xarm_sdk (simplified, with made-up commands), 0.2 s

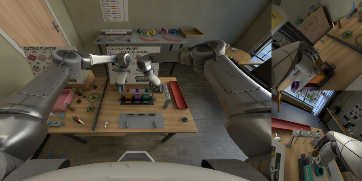R 599 -144 142, 1 1 -100, -63 -78 -1, 32, tips 15 27 134, 26 75 136, 7 75 135, -11 43 70. L 598 119 143, 0 0 -100, 98 -19 0, 31, tips 15 -27 134, 26 -75 136, 6 -74 135, -11 -45 65. Base. Head 0 50. Camera 135 0 689, 64 0 -77, 0 -100 0
right.set_servo_cartesian([599.3, -144.0, 141.8, -179.5, 0.0, -38.8])
right.set_gripper_position(264)
right.move_thumb(14.6, 26.6, 134.2)
right.move_index(25.6, 75.1, 135.9)
right.move_middle(7.2, 74.9, 135.3)
right.move_ring(-11.0, 43.1, 70.2)
left.set_servo_cartesian([598.3, 118.7, 142.5, -179.9, 0.0, 79.2])
left.set_gripper_position(256)
left.move_thumb(14.7, -27.1, 133.6)
left.move_index(25.6, -74.8, 135.7)
left.move_middle(6.5, -74.2, 134.8)
left.move_ring(-10.6, -45.1, 65.2)
base.move(0.0, 0.0, 0.0)
head.move(0.0, 50.1)

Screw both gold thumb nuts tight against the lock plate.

right.set_servo_cartesian([599.6, -144.1, 141.8, -180.0, -0.1, -13.8])
right.set_gripper_position(267)
right.move_thumb(14.7, 26.6, 134.8)
right.move_index(25.6, 75.0, 135.9)
right.move_middle(7.2, 74.8, 135.4)
right.move_ring(-11.0, 43.3, 71.3)
left.set_servo_cartesian([599.0, 119.6, 141.5, -180.3, 0.5, 104.6])
left.set_gripper_position(262)
left.move_thumb(14.8, -26.5, 133.7)
left.move_index(25.6, -75.0, 135.7)
left.move_middle(6.6, -74.3, 134.7)
left.move_ring(-10.6, -44.2, 69.9)
base.move(0.0, 0.1, 0.0)
head.move(0.1, 50.0)
